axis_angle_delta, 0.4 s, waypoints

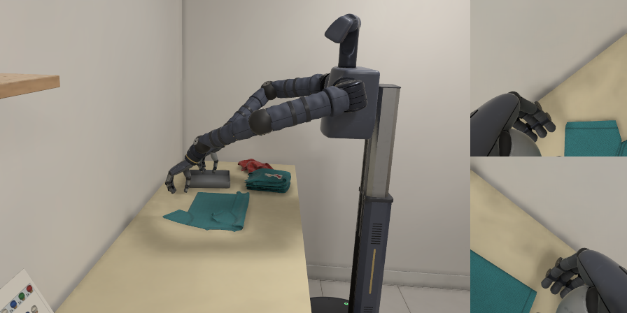R 626 -203 128, -4 0 -100, 100 -5 -4, 32, tips 15 23 124, 21 70 125, 4 71 125, -12 71 122, -27 73 109. L 709 97 128, -5 0 -100, -100 5 5, 32, tips 15 -23 124, 21 -70 125, 4 -71 125, -12 -71 122, -28 -73 109. Base. Camera 391 1872 726, 5 -97 -24, -100 -6 3

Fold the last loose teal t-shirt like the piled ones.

right position: 2.8 -0.2 0.0; rotation: -0.12 -0.99 -0.02 2.5; gripper: 3.3; thumb: 0.0 0.0 0.0; index: 0.0 0.0 0.0; middle: 0.0 0.0 0.0; ring: 0.0 0.0 0.0; little: 0.0 0.0 0.0
left position: 4.1 -0.2 0.0; rotation: -0.05 -1.00 -0.04 2.8; gripper: 3.2; thumb: 0.0 0.0 0.0; index: 0.0 0.0 0.1; middle: 0.0 0.0 0.0; ring: 0.0 0.0 0.0; little: 0.0 0.0 0.0
base: 0.0 0.0 0.0
